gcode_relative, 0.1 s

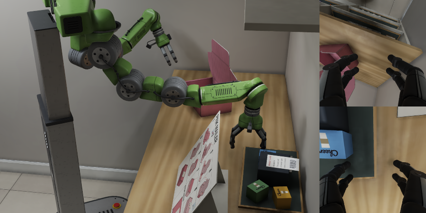R 572 -466 906, -4 3 -100, -84 54 5, 100, tips 18 -59 147, 18 56 147, -18 57 147, -18 -59 147. L 554 294 984, 30 -36 -88, 30 91 -27, 70, tips 18 43 147, 18 -43 147, -18 -43 147, -18 43 147. Base. Camera -272 -1778 1931, 30 82 -48, 93 -35 -3

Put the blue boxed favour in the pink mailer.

T1 G91 G1 X3.4 Y-10.4 Z11.8 A-0.8 B-1.4 C-0.5 S88.8
T1 M100 (thumb) -0.3 1.1 -0.2
T2 G91 G1 X-0.4 Y0.0 Z0.2 A0.0 B0.0 C0.0 S69.5
